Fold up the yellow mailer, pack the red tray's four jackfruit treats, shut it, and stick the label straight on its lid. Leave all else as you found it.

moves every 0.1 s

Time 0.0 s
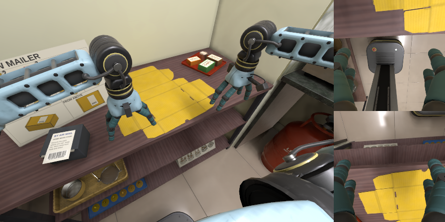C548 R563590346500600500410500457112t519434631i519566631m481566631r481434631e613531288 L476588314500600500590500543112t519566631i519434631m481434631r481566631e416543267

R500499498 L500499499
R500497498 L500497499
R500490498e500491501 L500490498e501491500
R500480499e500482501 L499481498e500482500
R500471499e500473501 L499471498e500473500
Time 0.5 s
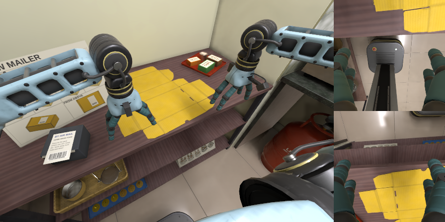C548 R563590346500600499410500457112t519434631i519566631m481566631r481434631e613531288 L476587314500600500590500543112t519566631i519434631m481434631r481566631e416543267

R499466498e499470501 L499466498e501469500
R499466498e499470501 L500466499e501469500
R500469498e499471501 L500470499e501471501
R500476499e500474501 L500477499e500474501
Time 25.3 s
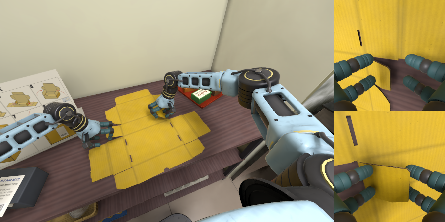C548 R494638366469594487413466465040t519472612i519528612m481528612r481471613e566561325 L436635330531594513414534463040t519528612i519472612m481472612r481528612e398566251

Rt500499501 L496519529
R500499499500500502500 L500519522
R498495498499499503500 L507514515501499501500
R496491498499498505500 L513506511501499501500
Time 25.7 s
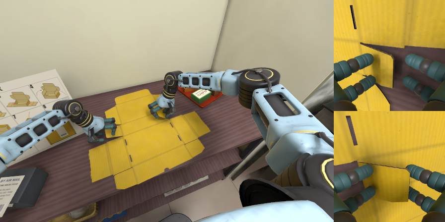C548 R494638366468594487413465465040t519472613i519528612m481528612r481471613e566561325 L436641339531594514415534460040t519528612i519472612m481472612r481528612e405569258

R495488498498497506500 L518502508
R494486498498496507500m500501500 L518494507
R494485498497496507500 L518484507
R493488497497496508500 L520474508
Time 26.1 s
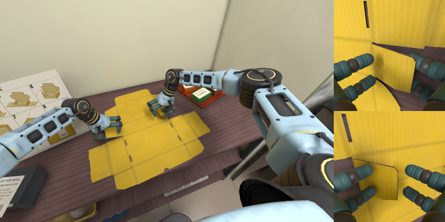C548 R492634365462591483417459463041t519471613i519528612m481528612r481471613e567561325 L441640342531594514415534460040t519528612i519472612m481472612r481528612e409569261

R491493496496497508500 L525470510501500499500
R491500495496499509500t500501499 L531473513502500497500
R490506495496500509500 L537480516503500493500
R491510495496500508500 L539491517505500489500t500501501
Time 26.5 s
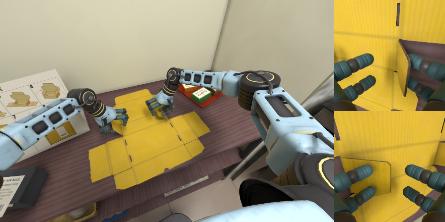C548 R490633364456587479421451462040t519471613i519528612m481528612r481471613e567563324 L449632345532594515415535460040t519528612i519472612m481472612r481528612e413566264

R492513495497500507500 L539504517507500485500
R493513495498500505500 L533517514508500484500
R493513495499500504500 L526526511507500485500
R497506497500500501500r500501499 L516521506
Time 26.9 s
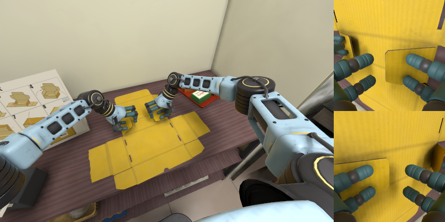C548 R487637363450583476425444464040t519472612i519528612m481528612r481471613e566567324 L461633351545587521422550463041t519529613i519472612m481472612r481528612e419572266

R502493499501500499500e499493502 L505504501502500497500
R509481503503500495500 L494486496499499503500
R516473506504500490500 L485475491497499509500t500499499
R521472509506500487500r500499500 L478474488495500513500
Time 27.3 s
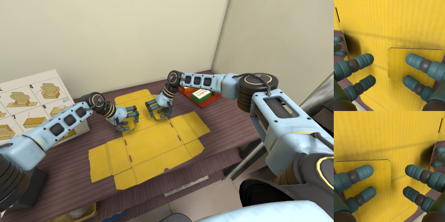C548 R488634364452585478423447463040t519472612i519528612m481528612r481472612e567563324 L462634351547585522423552463040t519528613i519472612m481472612r481528612e418572266

R525475510507500485500 L474476486493500515500
R525477511507500486500 L474477487493500514500
R523477510505500488500 L476477487494500511500
R524479502503500492500 L482479482496500508500
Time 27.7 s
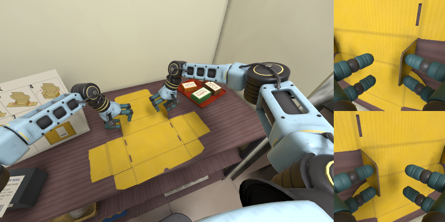C548 R497627368466593484417462460040t519472612i519528612m481528612r481472612e569556325 L454627348534593516416538460039t519528612i519472612m481472612r481528612e414564265

R526484489 L490484472
R532490474 L497491458
R540495462 L502495444
R545500455 L505501434
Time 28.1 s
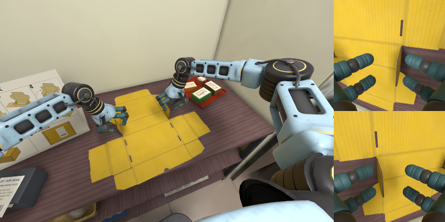C548 R505623364469594486415466459040t519472612i519528612m481528612r481472612e580553321 L452623339530594515415533459039t519528612i519472612m481472612r481528612e404560259

R548507451 L505507430e462497461
R549513451 L505514429e466499460
R549518451 L505518430e471501461
R547520450 L508520431e476503464
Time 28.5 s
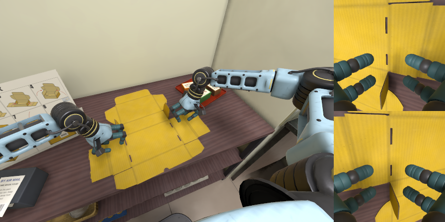C548 R522626348469594486415466459040t519472612i519528612m481528612r481472612e598553312 L453626316529594515415533459039t519528612i519472612m481472612r481528612e392560246

R544522448 L511522432
R538522449 L514522437499501499500
R531521452 L515521444
R522516463 L513516458
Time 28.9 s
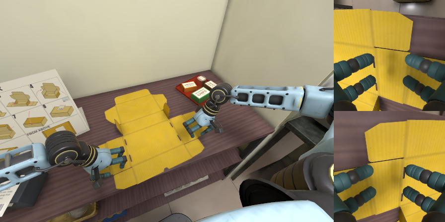C548 R533632335469594486415466459040t519472612i519528612m481528612r481472612e611555299 L456632298530594515415533460039t519528612i519472612m481472612r481528612e387561236

R512509477 L509510475
R505504490 L504504489
hold
hold
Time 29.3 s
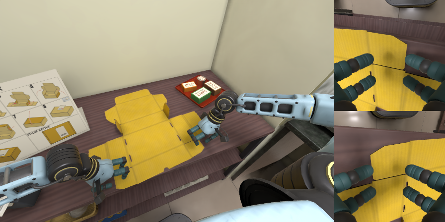C548 R538635328469594485415466459040t519472612i519528612m481528612r481472612e613556295 L459635290530594514415534460039t519528612i519472612m481472612r481528612e386563234

hold
R500504498 L500504498
R501508498 L499508498
R501513498 L499513498
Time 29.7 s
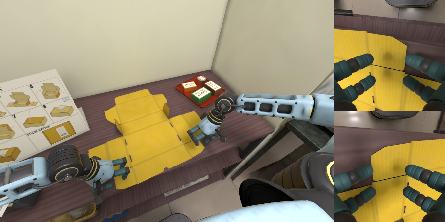C548 R538636328469594485415466459040t519472612i519528612m481528612r481472612e613556295 L459636290530594514415534460039t519528612i519472612m481472612r481528612e386563234

R501515499 L499515499
R500515499 L500515499
R499513498 L501514499
R497509497 L503510500
